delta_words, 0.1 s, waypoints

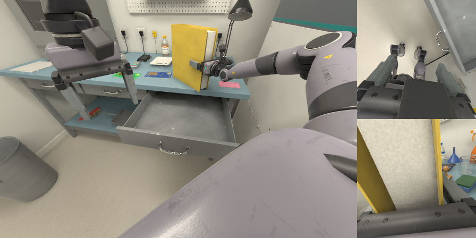R 114 215 715, -53 1 85, 85 2 53, 94. L -154 161 226, 0 100 0, 83 0 56, 94. Camera 1243, 0 67 74, 100 0 0

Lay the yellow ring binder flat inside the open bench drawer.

R up 1 tipnear 1 cw 1 close 40 L right 0
